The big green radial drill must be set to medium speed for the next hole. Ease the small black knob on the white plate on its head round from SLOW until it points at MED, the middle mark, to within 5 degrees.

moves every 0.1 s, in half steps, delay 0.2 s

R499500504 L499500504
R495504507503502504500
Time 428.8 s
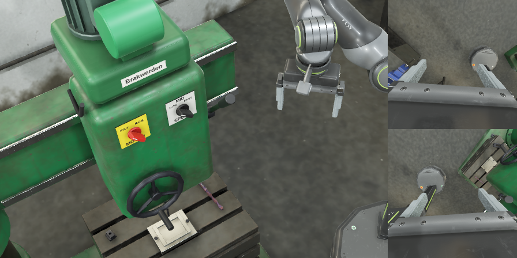C549 R546728455500600500404500527110e545686528 L790729350500600500404500527110e759695413

R485510508503504508500
R473518512508508513500
R464528517512510516500
R456534520515512522500 L499498504
R448536521516514526500
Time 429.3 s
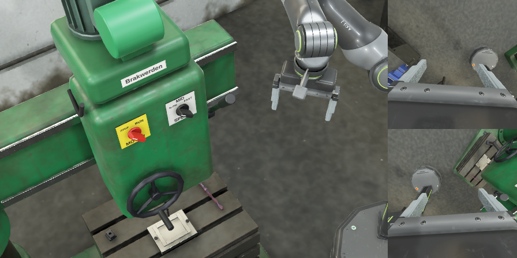C549 R542732457492600505405491531110e544686527 L790729350500600500404500527110e758695413

R447536524518514526500
R449536525518514526500
R449536525518514528500
R449536525518516528500
R451534525516516528500
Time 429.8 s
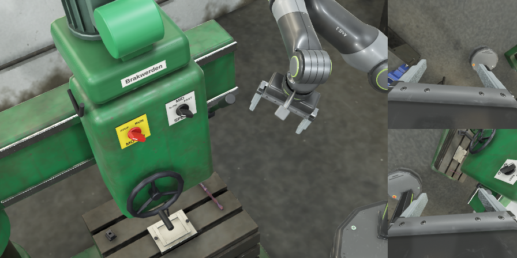C549 R528742462471593524415464539110e540690523 L790729350500600500404500527110e758695412

R451532525516514528500
R451532525518514528500
R451530527516514528500
R453530527516514528500
R454530529516514528500
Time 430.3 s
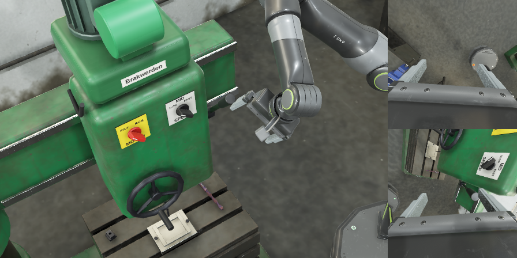C549 R514752468453576545435436541110e537690516 L790729350500600500404500527110e758695412

R454528529516514528500
R454528529516514528500
R454528529516514528500
R454528529516514528500
R459526526514512526500
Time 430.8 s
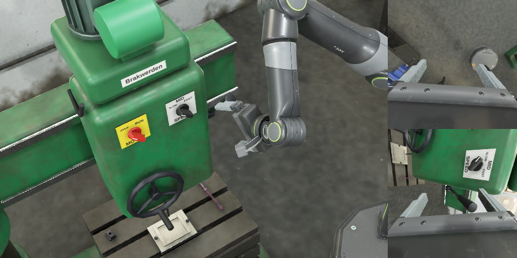C549 R501760475443553563461415536110e537690503 L790729350500600500404500527110e758695413

R467522521513510520500
R476514516508506515500
R486508512506504511500
R493504509503504506500
R499502506500502502500
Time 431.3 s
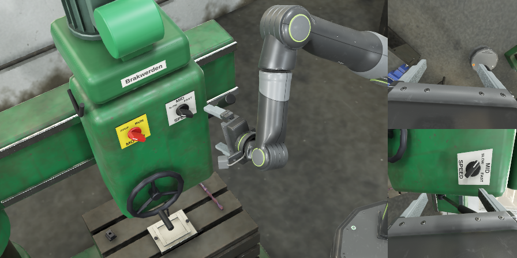C549 R491767480441533574482406528110e537693487 L790729349500600500404500527110e759695413

hold
hold
hold
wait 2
R499496506
hold
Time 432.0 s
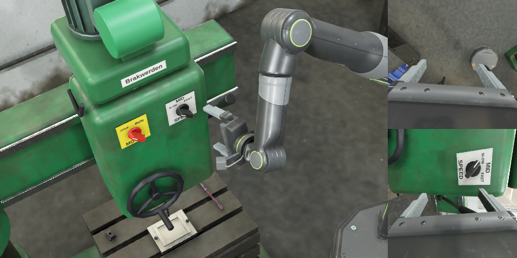C549 R491767481441531575485405527110e537693485 L790729350500600500404500527110e759695413

R501498506
hold
hold
R489504510
R478510515
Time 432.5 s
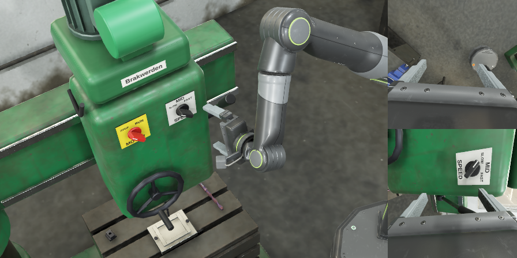C549 R490767481441531575485405528110e536693486 L790729350500600500404500527110e759695413

R470516518
R472518518
R480514513
R487510508
R492508503
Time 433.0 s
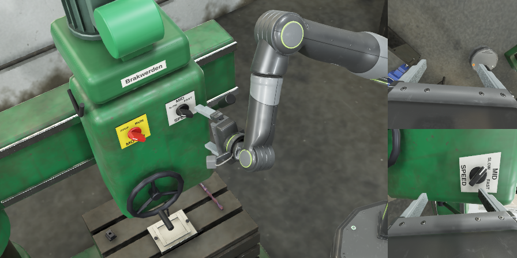C549 R484771485442531575485405527110e534697488 L790729350500600500404500527110e759695413

R496506501
R496506499
R496508499
R494510499
R492508497
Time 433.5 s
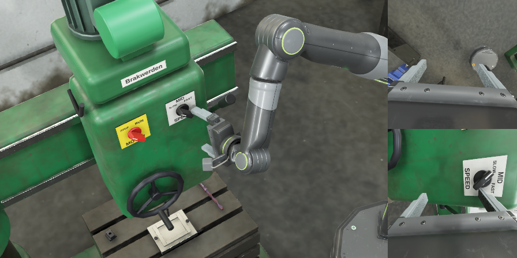C549 R482773485441531575485405527110e534698485 L790729350500600500404500527110e758695413

R494506499
R494504499
hold
R498500500
hold
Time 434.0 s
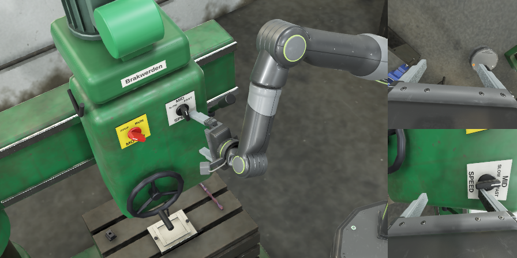C549 R480775484441531575485405528110e534699481 L790729350500600500404500527110e758695413

hold
R510494501
R522490497497498496500
R539480490495496491500
R553468487492492487500
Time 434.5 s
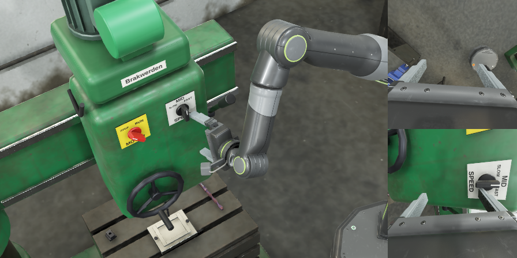C549 R482774483441532575484405528110e535699481 L790729350500600500404500527110e759695413

R562458481487490480500
R566452479484488474500
R564452479484486472500
R558454480484486470500
R553456478484486470500
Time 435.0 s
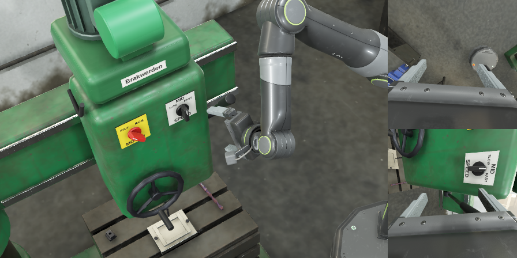C549 R497764477442550564464414536110e536692497 L790729350500600500404500527110e759695413

R553458478484486472500
R554460480484486472500
R552462481484486472500
R548466483484488474500
R542470486486488476500
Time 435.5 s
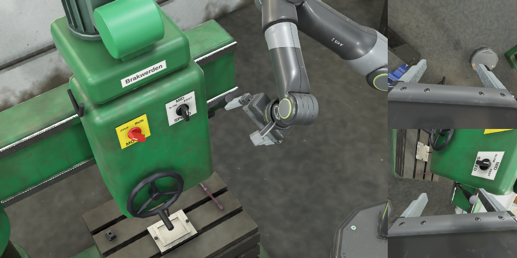C549 R513753469451574546437434541110e536692514 L790729350500600500404500527110e758695412

R533478489489490481500
R523484493492494487500
R510492499495498493500
R502498502
hold
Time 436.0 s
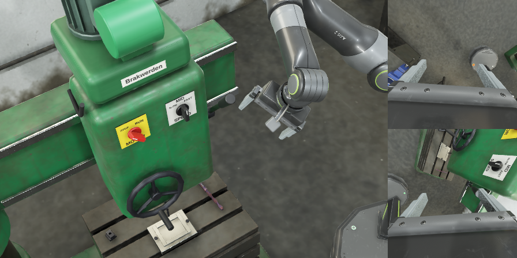C549 R522746465461586533423450541110e538690520 L790729350500600500404500527110e758695412

hold
hold
hold
R499500506
hold
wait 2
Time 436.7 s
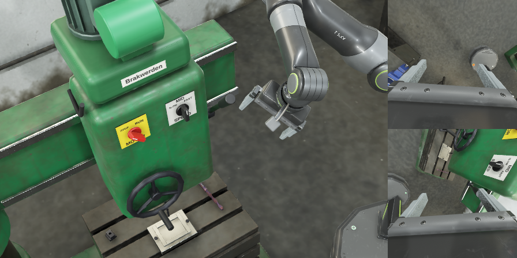C549 R522746465462586533423451541110e538691520 L790729350500600500404500527110e758695413

hold
hold
hold
hold
hold
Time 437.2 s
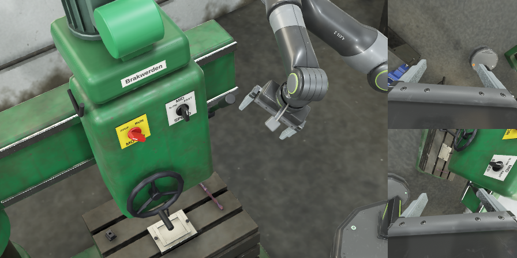C549 R522746465462586533423451541110e538691520 L790729350500600500404500527110e758695413

hold
hold
hold
hold
hold
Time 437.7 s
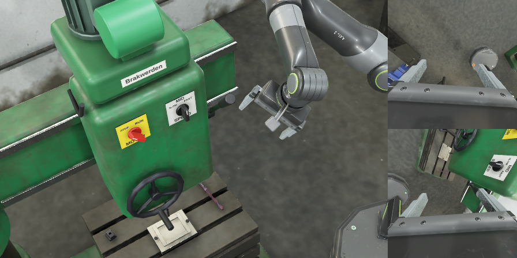C549 R522746465462586533423451541110e538691520 L790729350500600500404500527110e758695413

done
